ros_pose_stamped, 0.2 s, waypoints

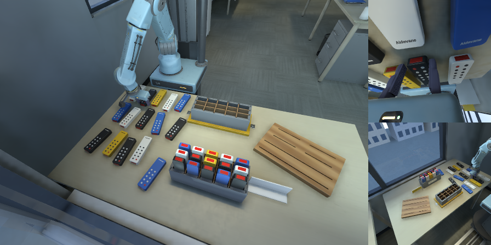R 436 -29 20, -21 0 -98, -2 -100 0, 50. Base. Camera 999 465 624, -61 -26 -75, -33 94 -5
pose: {position: {x: 0.4362, y: -0.0292, z: 0.0203}, orientation: {x: -0.994, y: 0.012, z: 0.106, w: 0.001}}
gripper: {position: 0.0500}
base: {forward: 0.0000, left: 0.0000, turn_left: 0.000}

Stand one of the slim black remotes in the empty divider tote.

pose: {position: {x: 0.4370, y: -0.0272, z: 0.0186}, orientation: {x: -0.994, y: 0.013, z: 0.105, w: 0.001}}
gripper: {position: 0.0106}
base: {forward: 0.0000, left: -0.0005, turn_left: 0.000}
